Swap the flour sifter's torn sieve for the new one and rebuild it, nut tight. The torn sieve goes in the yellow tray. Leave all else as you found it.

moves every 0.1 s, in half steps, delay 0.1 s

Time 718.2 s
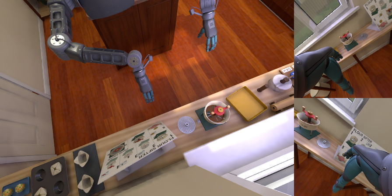C569 R484683330499600500535500407096t515488623i521606624m504606625r487607622e386620366 L573670404500600500464500593096t515512623i521394624m504394625r487393622e562605516

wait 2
Li501500500r500511501
Li502500500m501500500r500542494
Li502500500m502500500r502564467
Lr503551448
Lr502524455
Lr501503476
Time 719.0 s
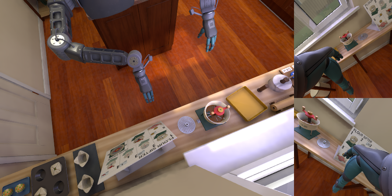C569 R484683330499600500535500407096t515488623i521606624m504606625r487607622e386620366 L573670404500600500464500593096t515512623i523394624m506394625r489457591e562605516

Lr500500492
Lt500499500i501501500m500501500
R486500503 L506494509500496500500t500488501i501515501m500512500r500500498
R467500509 L513486523500492500500i500515501
R439498514 L523476540500486500500t500486501i500513500m500512500
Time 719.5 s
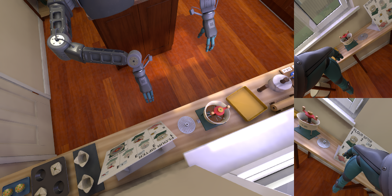C569 R484683331499600500536500407096t515488623i521606624m504606625r487607622e385620366 L573669405500600500463500593096t515509624i524399625m506397625r490460567e562604517

R414498522 L534466558500478500500t500488500i500512500m500512500
R396498525 L543458569501474502500t500487500i500512500m500512500
R390498527 L546454576501472502500t500487500i500512500m500512500
R390498527 L546454576500470500500t500489500i500505500m500512500
R388498528 L544456573502472499500t500497500i500505500m500505500
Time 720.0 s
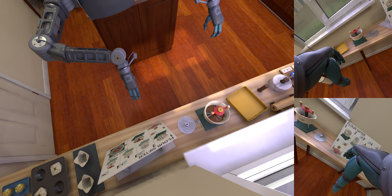C569 R459682336500600500536500407096t515488623i521606624m504606625r487607622e357618366 L584659422500600499444501583050t515486624i524423625m506419625r490460566e550581528

R388498527 L535464561503476501500t500498500m500505500
R388498527 L527472547501482502500t500501500i500501500m500501500
R391498529 L517484527500490500500t501487498i499506499m500507498r500500499
R390498527 Lt500499500i500501500m500501500r500499500
R390498527 L501498502t501486498i499507499m500507499r500500499
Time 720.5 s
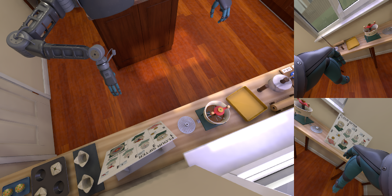C569 R433682343500600500536500407096t515488623i521606624m504606625r487607622e334617373 L591652434500600499431500572040t515481624i524426625m506426625r490460566e543576533

R388498528 Lt499504501i500497501m501498501r500500501
R388498528 L500500500
R390498527
R390498527 Lt500503500m500498500
R391498529
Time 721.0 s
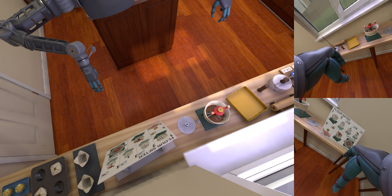C569 R403681350499600500536500407096t515488623i521606624m504606625r487607622e307616394 L591652434500600500431500572038t515480625i523426626m507427625r490460566e543576533

R391498529
R394498525
R409498521e463498618
R431498517e476502591
R461498509
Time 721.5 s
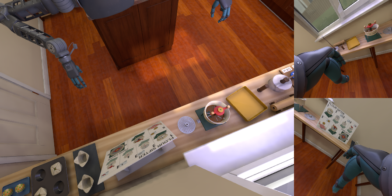C569 R376681357499600500536500407096t515488623i521606624m504606625r487607622e290615426 L591652434500600500431500572040t515481624i523426626m507426625r490460566e543576533

R482500503
hold
hold
hold
B504500500
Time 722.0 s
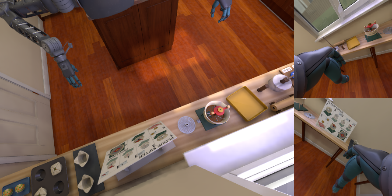C569 R371680358499600500536501407096t515488623i521606624m504606625r487607622e289615434 L591652434500600500431500572040t515481624i523426626m507426625r490460566e543576533

B513500500
B526500500
B540500500
B551500500
B559500499
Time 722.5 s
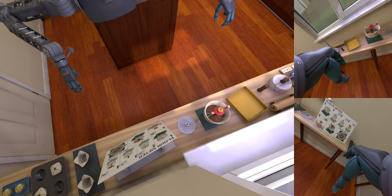C569 R376680344499600500536501407096t515488623i521606624m504606625r487607622e294615419 L596652420500600500431500572040t515481624i523426626m507426625r490460566e549576519

B564500499
B565500500
B564500500
B559500500
B552500499
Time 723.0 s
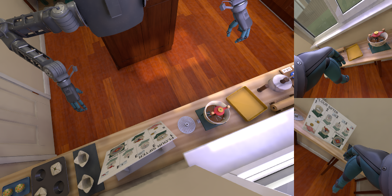C569 R387680316499600500535501406096t515488623i521606624m504606625r487607622e304615394 L607652392500600500431500573040t515481624i523426626m507426625r490460566e558576494

B543500500
B531500500
B517500500
B505500496
B500500486
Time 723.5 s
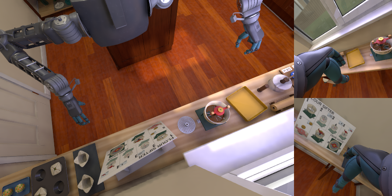C569 R393680299499600500535501406096t515488623i521606624m504606625r487607622e311615375 L613651375500600500431500573040t515481624i523426626m507426625r490460566e566576475

B499500470
B500500453
B500500440
B500500432
B500500429
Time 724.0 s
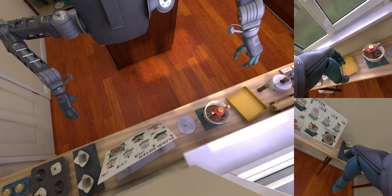C569 R375680310499600500521501402096t515488623i521606624m504606625r487607622e307615393 L604652352500600500443500582040t515481624i523426626m507426625r490460566e571576460

B501500430
B501500436
B500500446
B500500460
B500500477
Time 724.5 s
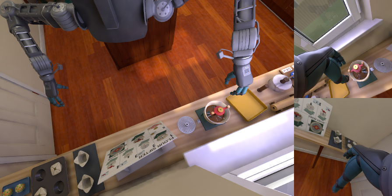C569 R351680330499600500497500400096t515488623i521606624m504606625r487607622e305615430 L584652316500600500464500593040t515481624i523426626m507426625r490460566e578576425

hold
hold
hold
hold
hold
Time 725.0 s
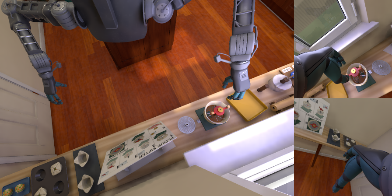C569 R350680331499600501496501400096t515488623i521606624m504606625r487607622e305615432 L582652314500600500465500594040t515481624i523426626m507426625r490460566e578576423

hold
R500508500e500508500 L500508500e500508500
R500522500e500522500 L500522500e500522500
R500540500e500536500 L500540500e501538499
R500552500e500542497 L500552500e503544497
R500550500e500540497 L500550500e500542497
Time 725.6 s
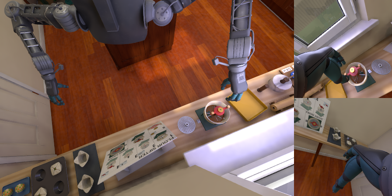C569 R350686331499600501496501400096t515488623i521606624m504606625r487607622e305619432 L582658314500600500465500594040t515481624i523426626m507426625r490460566e578580423

R500546500e500542500 L500546500e499542499
R500544500e500546500 L500544500e500544500
R500542500e500544500 L500542500e500544500
R500536500e500542503 L500536500e500542503
R500524500e501538504 L500524500e499536504
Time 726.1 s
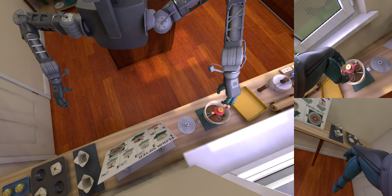C569 R350698331499600501496501400096t515488623i521606624m504606625r487607622e305631432 L582670314500600500465500594040t515481624i523426626m507426625r490460566e578591423

hold
hold
hold
R500502500
hold
L501506496
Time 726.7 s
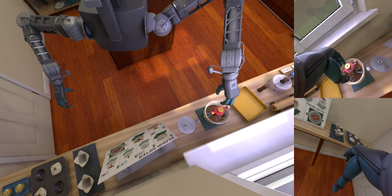C569 R350700331499600501496501400096t515488623i521606624m504606625r487607622e305635432 L582672314500600500465500594040t515481624i523426626m507426625r490460566e578596423

L507518484
L513534470
L520548458
L521550456500498500500
L516540465
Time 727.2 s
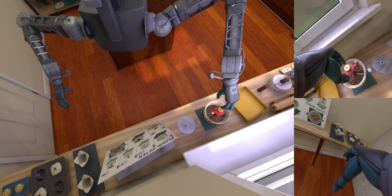C569 R350700331499600501496501400096t515488623i521606624m504606625r487607622e305635432 L585678308500600500465500594040t515481624i523426626m507426625r490460566e581600417

L511526477
L506512489
hold
L500500500
hold
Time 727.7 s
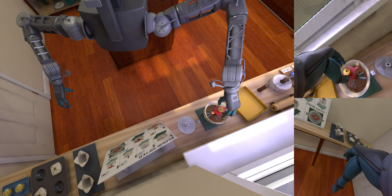C569 R350700331499600501496501400096t515488623i521606624m504606625r487607622e305635432 L588684303500600500464500593040t515481624i523426626m507426625r490460566e584606412

hold
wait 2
L501518501
L503534500
L501542501
L501538501
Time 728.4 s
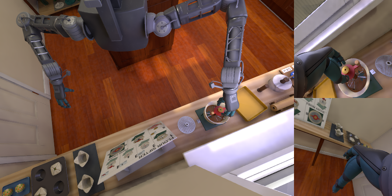C569 R350700331499600501496501400096t515488623i521606624m504606625r487607622e305635432 L588690303500600500464500593040t515481624i523426626m507426625r490460566e585608410

L501524501
hold
Li501499500
hold
Lt500501500i501497500m500498501
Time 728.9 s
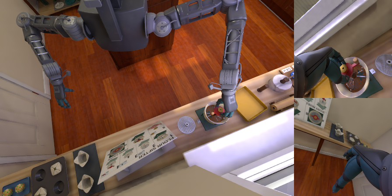C569 R350700331499600501496501400096t515488623i521606624m504606625r487607622e305635432 L588692303500600499464501593040t515481624i524427626m507426625r490460566e585609410

L499500501m500497501
L496494501i500496500
L497492500
Li499500500
Li500501500m500501500
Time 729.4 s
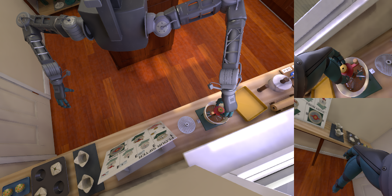C569 R350700331499600501496501400096t515488623i521606624m504606625r487607622e305636432 L588691303500600500464500593044t515482624i524423625m507423626r490460566e585609410

hold
Lt500495500i500505500m500506500
Li500505500
Li500505500m500506500
Lt500496500i500505500m500506499
Lt500496500i500505500m500506500
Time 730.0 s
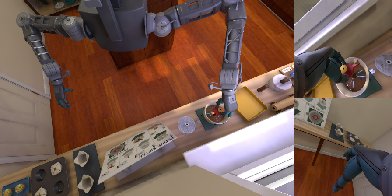C569 R350700331499600501496501400096t515488623i521606624m504606625r487607622e305635432 L588691303500600500464500593034t515478624i524429625m507429626r490460566e585609410

Lt500496500i500505500m500506500
Lt500496500i500506500m500500499
Lt500496500i500500499m500499499
L499502501t500495500i500499499
Lt500493498i499507498m500505499r500500499
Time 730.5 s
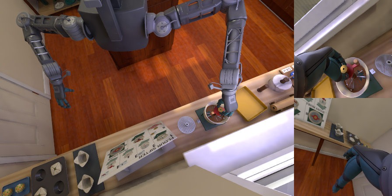C569 R350700331499600501496501400096t515488623i521606624m504606625r487607622e305635432 L588690303500600500464500593025t515473625i524433626m507433625r490460566e585609410

Lt502479492i498516496m499513495r500500497
Lt503473489i497519495m499516494
Lt504471488i497519494m499515493r500500497
Lt504473490i497517495m500513495r500500497
L499502501t504470487i497519493m500514494
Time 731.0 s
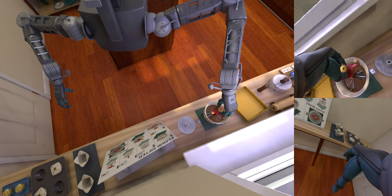C569 R350700331499600501496501400096t515488623i521606624m504606625r487607622e305635432 L588691303500600500464500593020t514470624i524434625m506436624r490460563e585609410

Lt505466485i497521492m499516493r500500497
Lt506463482i497523491m499518492r500499497
Lt505466484i497522492m499516493
Lt504472489i498518494m500512495r500499497
Lt505469486i497520493m500514494
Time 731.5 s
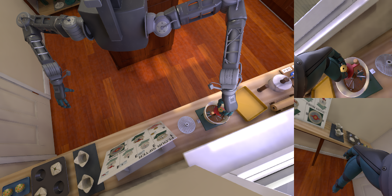C569 R350700331499600501496501400096t515488623i521606624m504606625r487607622e305635432 L588691303500600500464500593019t514470624i523434625m505437624r490459558e585609410

Lt505472489i498519494m501512495r500499498
Lt505468486i497520493m500514494
L497504500t506465484i497523492m500516493r500499499
L497504500t505463482i496524491m500517492r500499499
L497502500500498500500
L496502499500490500500i496523491
L494502497500478500500t506463482
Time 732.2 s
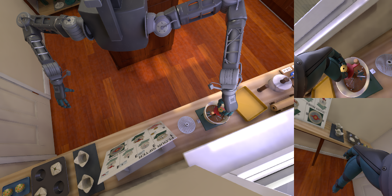C569 R350700331500600501496501400096t515488623i521606624m504606625r487607622e305635432 L588691303500600500464500593019t515470624i524435626m507437624r490457555e585609410

L494502497501464501500
L494502497501454501500
L496504499500444500500
L497504500501434499500t512463482
L499502499501420499500
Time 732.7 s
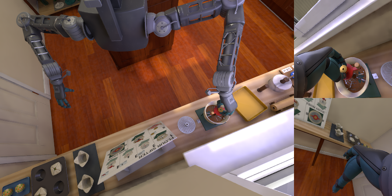C569 R350700331499600501496501400096t515488623i521606624m504606625r487607622e305635432 L588691303500600500435500576018t507469623i525437625m507436625r490457555e587613407

L499502499501404499500t518463482i496520492m498519491
L503502500501394499500
L503500503501394499500t522463482i496517493m497521490
L500500503501428499500
L500502500501468499500i495519492
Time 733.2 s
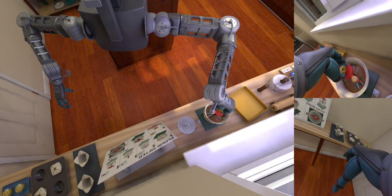C569 R350700331499600501496501400096t515488623i521606624m504606625r487607622e305635432 L587691303500600500400500505018t509470623i526438625m508435625r490457555e587642392

Li495522491m498519491
Li495522491m499516493
L500500494t504468486i495518493m500512495
L499498496t500487496i498507498m501504498
L499496496t498501500i501499500m501498500
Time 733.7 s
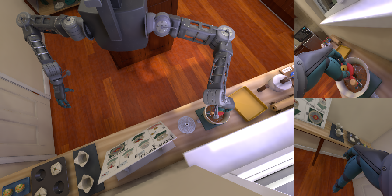C569 R350700331499600501496501400096t515488623i521606624m504606625r487607622e305635432 L587691303500600501400500491018t522470624i525436625m505439624r490457555e586648389

L499496496499510501500t498503500i502498500m501497500
L501496496499524501500t499505500i501496500m501496500
L503496497499554501500t497513500i500489500m501488500r500502504
L500498497500586500500t496510500i498491500m501486500r500503506e517372568
L499500501500604500500t496506500m500490500r500502508
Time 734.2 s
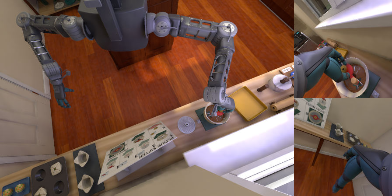C569 R350700331499600501496501400096t515488623i521606624m504606625r487607622e305635432 L587691302500600500401500510031t520477624i526430626m506431625r490457556e588641393

L500500503499608501500m500499500e490366572
L500498503499602504500i499500500m500503501r500500504
L500496503499592504500t499499501r500500503
L504496499499576501500t499499500i500501500
L511500483497546500500t499499500
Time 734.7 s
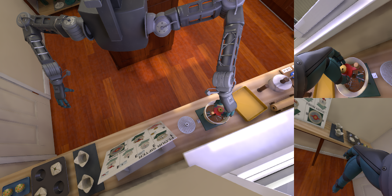C569 R350700331500600501496501400096t515488623i521606624m504606625r487607622e305636432 L587691303500600501446499584044t516483624i524424626m506424625r490460565e586612408

L514500472
L501500470
L490500473
L493500467t501493500
L504498462t502490500
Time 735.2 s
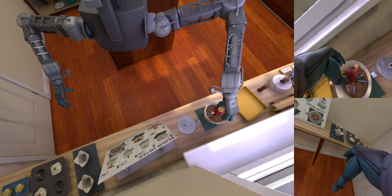C569 R350700331499600501496501400096t515488623i521606624m504606625r487607622e305636432 L588691298500600501465499594050t513490624i524425626m507425626r490460566e587615407

L525498463t501486500
L544498476t498483499
L552498504t494486499
L544498532t491492499
L513500547t495500500
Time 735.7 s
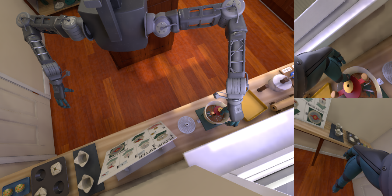C569 R350700331499600501496501400096t515488623i521606624m504606625r487607622e305636432 L593691292500600500464500593036t518476624i524425626m507425626r490460566e588621403

L482500541t499506500
L465500521t501507501
L463500503t502507501
L466500486t504505501
L472500475t507501500
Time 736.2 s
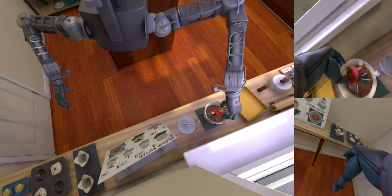C569 R350701331500600501496501400096t515488623i521606624m504606625r487607622e305636432 L590690300500600500464500593044t509484625i524425626m507425626r490460566e586613408

L484500465t509497500
L501498462t509491500
L525498463t505487499
L542498474t500485499
L548498503t495488499
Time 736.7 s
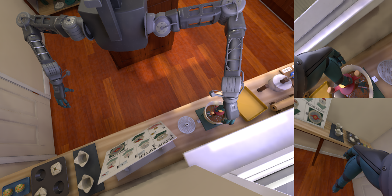C569 R350700331499600501496501400096t515488623i521606624m504606625r487607622e305636432 L588691292499600500464499593048t523487625i524425626m507425626r490460566e588620403

L542498531t492494499
L513500547t493499500
L483502542t496503500
L466500523t498506501
L462502501t501508501
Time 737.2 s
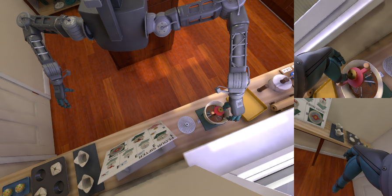C569 R350700331499600501496501400096t515488623i521606624m504606625r487607622e305636432 L594690299500600500464500593035t514474623i524425626m507425626r490460566e586613407

L463500486t504508502
L470500476t507504501
L486500466t509498501
L503498460t509493500
L524498462t505488500
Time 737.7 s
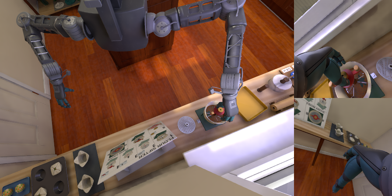C569 R350700331499600501496501400096t515488623i521606624m504606625r487607622e305636432 L587691295500600501465499593053t516493625i524425626m507425626r490460566e588618404

L541498473t500485499
L551498503t496487499
L545498531t492491499
L517502548t492499499
L483502542t495502500
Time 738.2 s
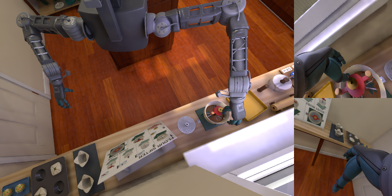C569 R350700331500600501496501400096t515488623i521606624m504606625r487607622e305636432 L595690294500600500464500593036t519476624i524425626m507425626r490460566e588618404

L465500521t497505501
L463500500t500506501
L465500484t504507501
L470500476t507503501
L483500466t509498501
